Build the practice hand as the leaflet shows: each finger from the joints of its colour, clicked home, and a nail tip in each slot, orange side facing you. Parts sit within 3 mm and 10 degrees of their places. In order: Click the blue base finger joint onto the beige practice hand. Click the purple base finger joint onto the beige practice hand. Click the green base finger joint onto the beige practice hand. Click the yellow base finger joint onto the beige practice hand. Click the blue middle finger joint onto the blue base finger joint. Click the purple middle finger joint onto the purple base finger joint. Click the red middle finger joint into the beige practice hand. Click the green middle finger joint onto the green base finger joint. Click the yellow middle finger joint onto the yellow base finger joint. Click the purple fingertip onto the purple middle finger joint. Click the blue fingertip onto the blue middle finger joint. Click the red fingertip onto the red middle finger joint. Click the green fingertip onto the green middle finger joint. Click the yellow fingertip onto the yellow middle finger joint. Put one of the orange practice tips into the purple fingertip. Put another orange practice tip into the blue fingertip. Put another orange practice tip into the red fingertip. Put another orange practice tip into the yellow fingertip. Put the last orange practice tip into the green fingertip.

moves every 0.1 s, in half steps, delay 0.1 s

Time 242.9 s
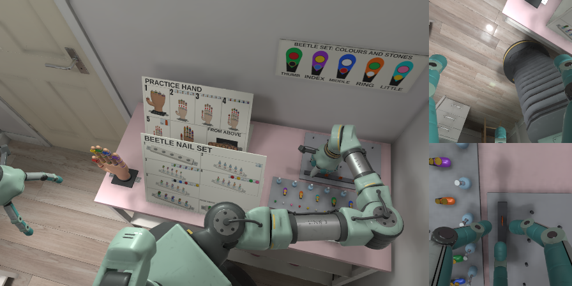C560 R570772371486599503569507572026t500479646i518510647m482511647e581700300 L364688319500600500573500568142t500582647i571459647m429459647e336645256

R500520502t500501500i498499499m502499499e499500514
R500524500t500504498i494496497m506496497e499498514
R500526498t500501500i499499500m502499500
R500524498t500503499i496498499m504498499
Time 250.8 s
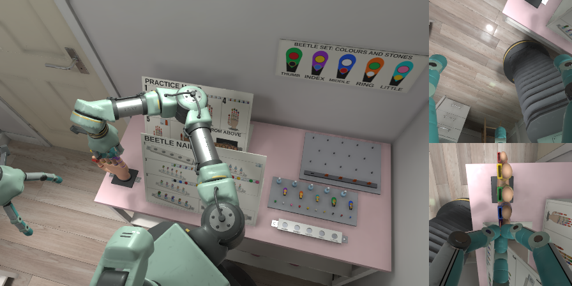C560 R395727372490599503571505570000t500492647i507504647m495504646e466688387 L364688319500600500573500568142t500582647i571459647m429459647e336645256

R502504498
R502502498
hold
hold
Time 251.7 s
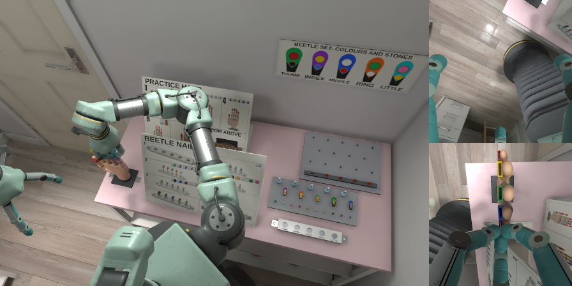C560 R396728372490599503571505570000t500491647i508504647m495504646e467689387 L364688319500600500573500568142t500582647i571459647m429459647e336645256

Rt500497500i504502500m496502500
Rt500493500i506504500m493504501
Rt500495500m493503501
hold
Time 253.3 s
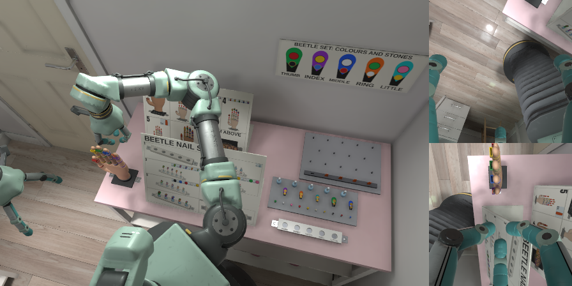C560 R409704373490599503571505570018t500483647i515509647m486508647e475673388 L363688318500600500573500568142t500582647i571459647m429459647e336645256

R648480517498500496500
R658488516498500496500
R660498516
R660504516500500496500
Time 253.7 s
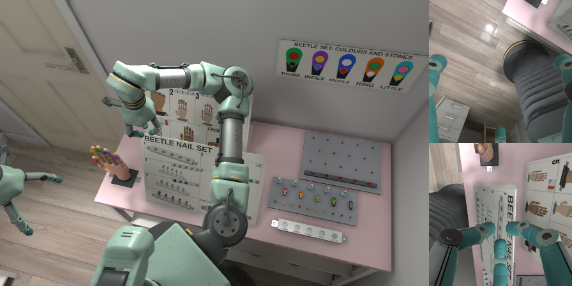C560 R434701377491600503571504571018t500483647i515509647m486508647e498671388 L364688319500600500573500568142t500582647i571459647m429459647e336645256

R660512516500500496500
R658518516
R656526516500498496500
R654534516
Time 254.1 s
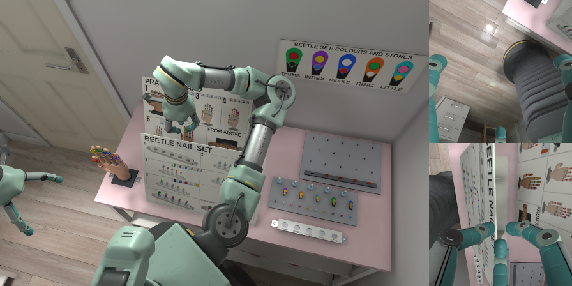C560 R464704380493600502571503571018t500483647i515509647m486508647e532676379 L364688319500600500573500568142t500582647i571459647m429459647e336645256

R652542515500500496500
R652548515498500496500
R650552515
R648556515500500496500e602550401 Le500502504
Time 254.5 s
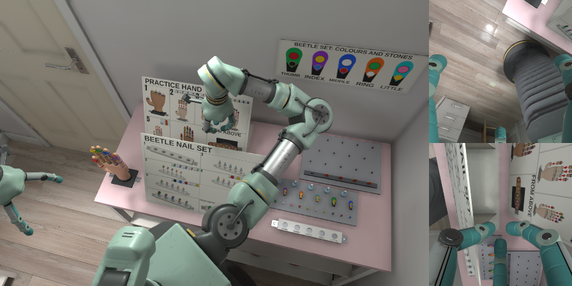C560 R487711383494600502570503571018t500483647i515509647m486508647e549683368 L364688319500600500573500568142t500582647i571459647m429459647e336645256

R648558513500500496500e595530389 Le500502504
R647558509e588508382
R647558505502500496500
R644560497502498496500
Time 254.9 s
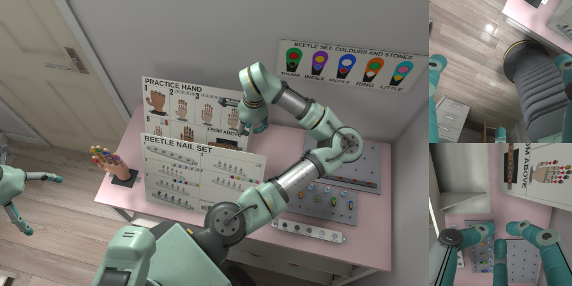C560 R513721385495600500570503571018t500483647i515509647m486508647e566690349 L364688319500600500573500568142t500582647i571459647m429459647e336645256

R644566489
R641572481500500496500e543518392
R638576472500500496500e535524395
R633578462e527530397
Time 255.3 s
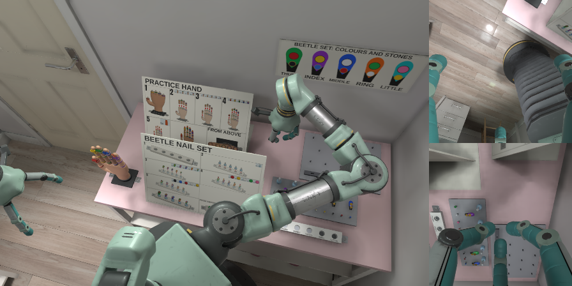C560 R540735383497600500570502571018t500483647i515509647m486508647e577692324 L364688319500600500573500568142t500582647i571459647m429459647e336645256

R631580456e521526400
R626582451500500496500e516516406
R624586449e511504417
R622588447e508490427
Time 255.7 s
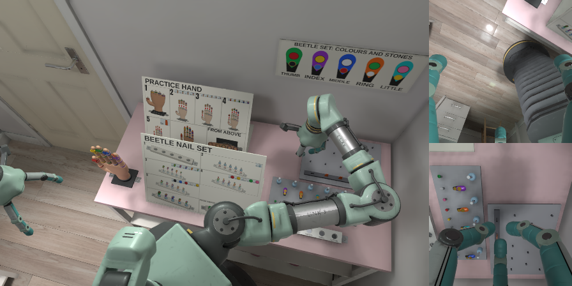C560 R560748377498600500570501572018t500483647i515509647m486508647e580695311 L364688319500600500573500568142t500582647i571459647m429459647e336645256

R612586452e505484441
R597586459502500498500e503486462
R570576472e501490484
R541566482e502490498
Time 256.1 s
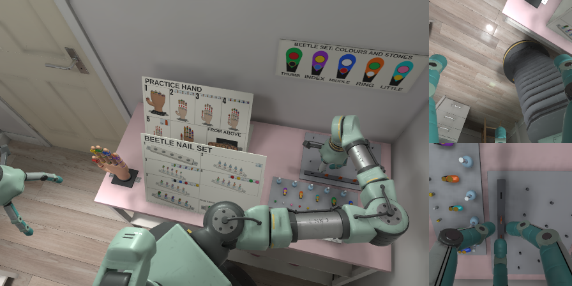C560 R578763369499600500570501572018t500483647i515509647m486508647e581694300 L364688319500600500573500568142t500582647i571459647m429459647e336645256

R515546491e501492506
R504526496
hold
hold
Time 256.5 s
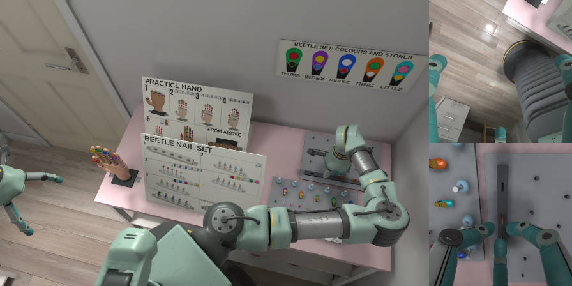C560 R581771368500600500570500572018t500483647i515509647m486508647e581692300 L364688319500600500573500568142t500582647i571459647m429459647e336646256

hold
hold
R500506500
R500514502
R500522502
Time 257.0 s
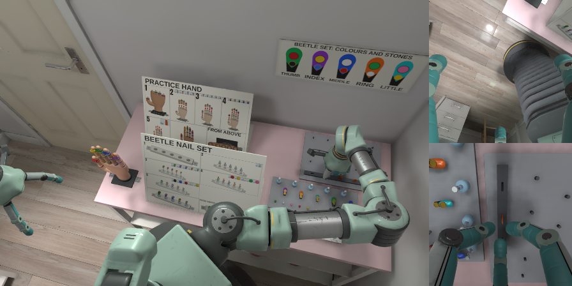C560 R582772368500600500570500571018t500483647i515509647m486508647e581692300 L364688319500600500573500568142t500582647i571459647m429459647e337645256

R500526500
R500526498
R500524498
hold
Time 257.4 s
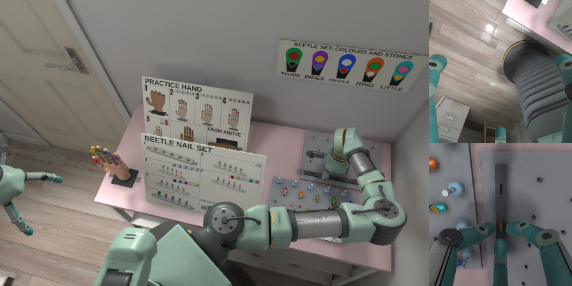C560 R582777369500600500570500571018t500483647i515509647m486508647e581695301 L364688319500600500573500568142t500582647i571459647m429459647e336645256

R500506498
hold
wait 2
Rt500505500i495497500m504498500
Rt500506500m505497500
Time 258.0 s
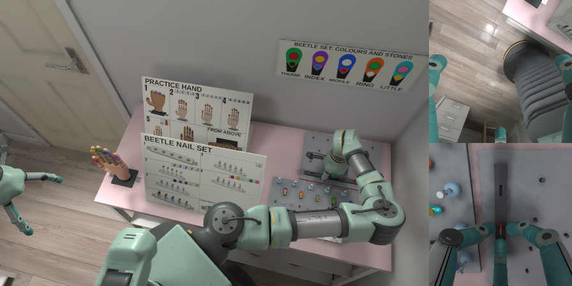C560 R582778369500600500570500572018t500483647i515509647m486508647e581696302 L364688319500600500573500568142t500582647i571459647m429459647e336645256

Rt500506500i495497500m505497500
Rt500506499i494496499m505497499
Rt500506499i494497499m505497499
Rt500505500i495497500m505497500
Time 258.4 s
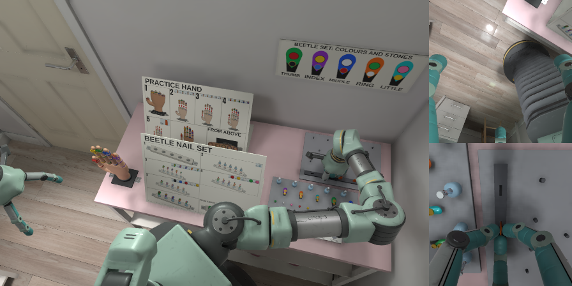C560 R582778369500600500570500572004t500491647i509505647m491505647e581696302 L364688319500600500573500568142t500582647i571459647m429459647e336645256

Rt500499500i500499499m504498500
Rt500503498i494496496m504498497
Rt500507495i490494493m508496494
Rt500507496i492495495m506497495
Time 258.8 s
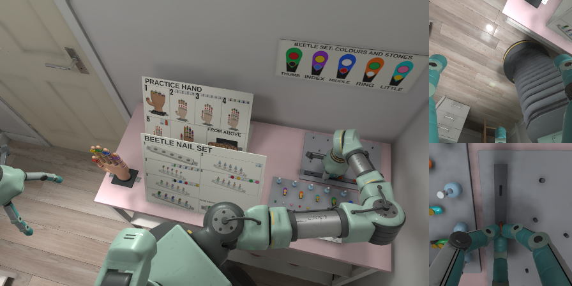C560 R582778369500600500570500572001t500491647i508505647m494504647e581696302 L364688319500600500573500568142t500582647i571459647m429459647e336645256

R500494498t500505498i494496497m503498498
R500476498
R498454498e501478494
R488430503i494495496e502466496
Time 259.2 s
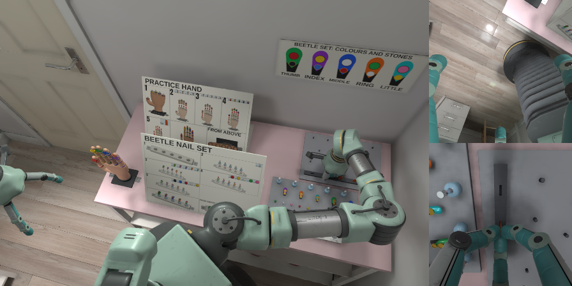C560 R582777369500600500570500571000t500493647i507505647m495503646e581695302 L364688319500600500573500568142t500582647i571459647m429459647e337645256

R475416510e502464504
R448408523
R421408535
R394412548e493462561
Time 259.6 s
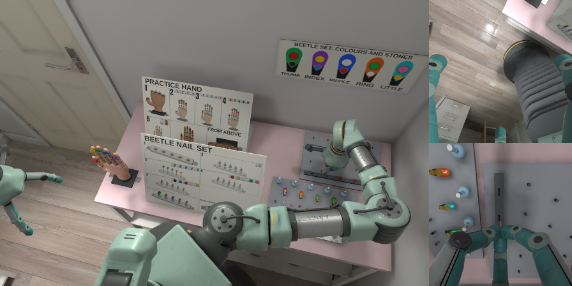C560 R576763371500600501570500571000t500493647i506505647m494503646e581687303 L364688319500600500573500568142t500582647i571459647m429459647e336645256

R377414557e491474575
R369418560502500500500t500505497i494494496m504498498
R365420558t500506497i493494496m505497497
R362422550t500507496i492493495m506497496e475482601
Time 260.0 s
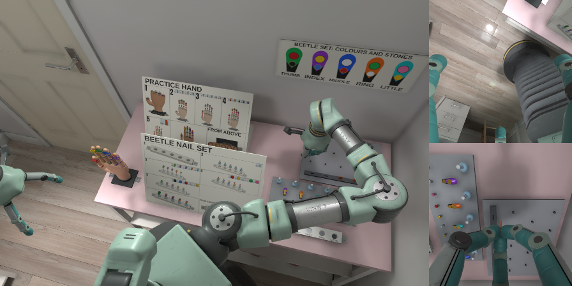C560 R559750380500600501570499572000t500493647i506505647m494503646e580684313 L364688319500600500573500568142t500582647i571459647m429459647e336645256

R359424541502500500500e467492607
R358424531m505497497e463496606
R357426519e457498606
R354426507502500502500e449504609
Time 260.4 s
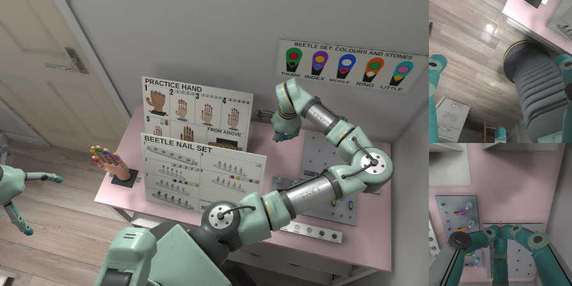C560 R535738389501600502570498571000t500493646i506505647m495503645e575681330 L364688319500600500573500568142t500582647i571459647m429459647e336645256

R351428497e438514616
R350428487
R350430481502500500500
R351432477
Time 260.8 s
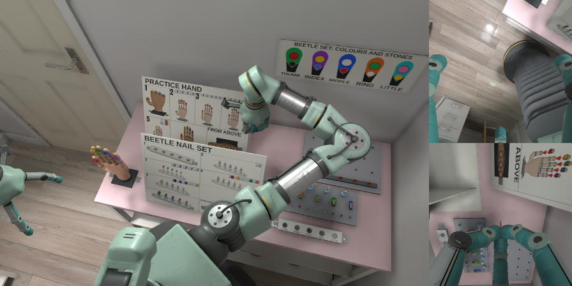C560 R510725390501600503570497571000t500493646i506505647m495503645e566682349 L364688319500600500573500568142t500582647i571459647m429459647e336645256

R353434475e364536637 Le500500502
R353438473e354514621 Le500500502
R351438473e349482604
R349444473502500500500t500505498i495494496m502499499e349454584
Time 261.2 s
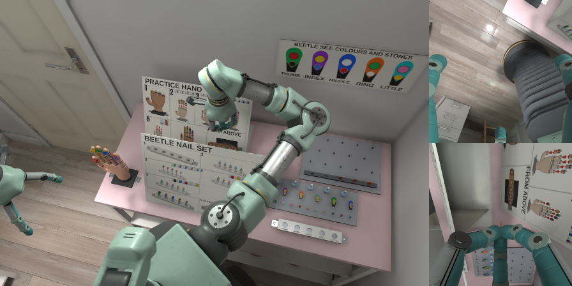C560 R484715386501600504570497571000t500493646i506505647m495503645e545688372 L364688319500600500573500568142t500582647i571459647m429459647e337645256

R345452472e347444568
R341462472t500505497i494494496m502498499e346446554
R339470472502500500500i495494496e341446540
R337482472t500506497i494493496m503498498e344446526
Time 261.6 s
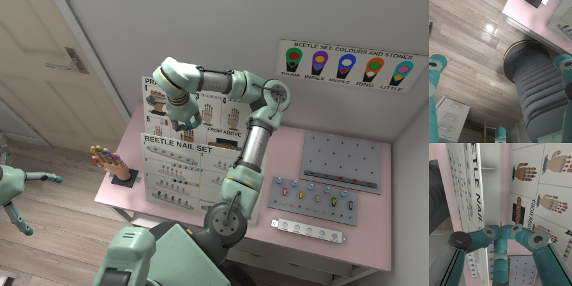C560 R458707383501600504570496571000t500493647i507504647m494503646e519679385 L364688319500600500573500568142t500582647i571459647m429459647e337645256

R335490472i493493495m504497497e348444511
R335494470502500502500t500507496i492493495m505497497e347448499
R335496470
R337500472504500502500
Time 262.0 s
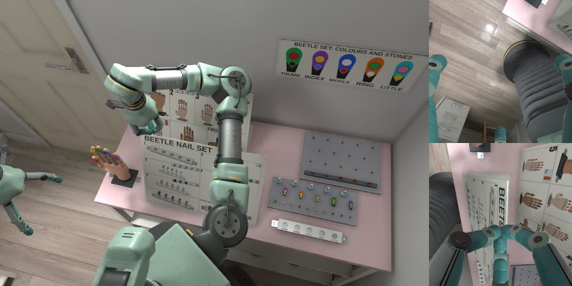C560 R430704379502600505570495571000t500492646i507504647m495503645e493670388 L364688319500600500573500568142t500582647i571459647m429459647e337645256

R339506474
R355516477
R376526479
R410538484
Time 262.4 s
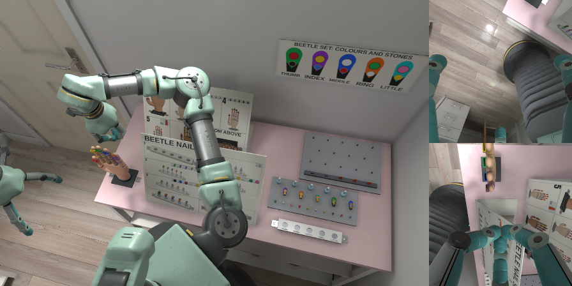C560 R402705375503600507570494571000t500493646i506504647m495503645e467666384 L363688319500600500573500568142t500582647i571459647m429459647e337645256

R441550489
R469556495t500506497i494493496m502498499e466552499
R488558497i495494496m501499499
R498542498
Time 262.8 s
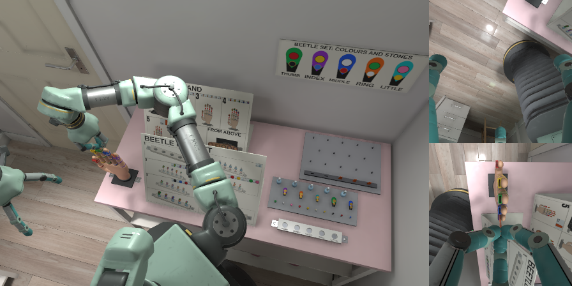C560 R389713373502600507570494571000t500492646i506504647m494503645e455671381 L363688318500600500573500568142t500582647i571459647m429459647e337645256

Rm502499499
hold
Rt500505498i495494497m504497498
R502498498
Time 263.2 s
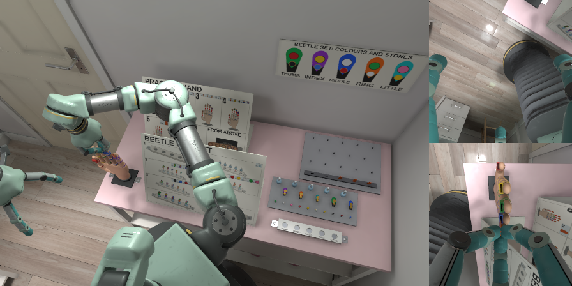C560 R389719373502600507570494571000t500492646i507504647m494504646e455676382 L363688319500600500573500568142t500582647i571459647m429459647e337645256

hold
hold
R504498500
R504498500
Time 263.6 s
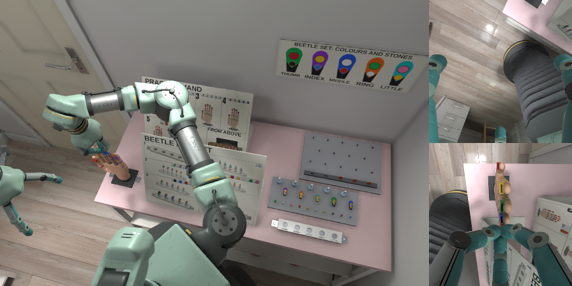C560 R389719373502600507570494571000t500492647i507504647m494503646e455676382 L363688319500600500573500568142t500582647i571459647m429459647e337645256

R504498500
hold
hold
R500504502498492496500
R499508506493484493500
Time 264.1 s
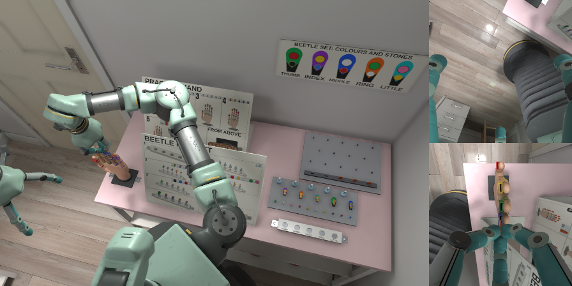C560 R389719373502600507570494571000t500492647i507504647m494503646e455676382 L363688319500600500573500568142t500582647i571459647m429459647e337645256

R498512504
R500510502
hold
hold
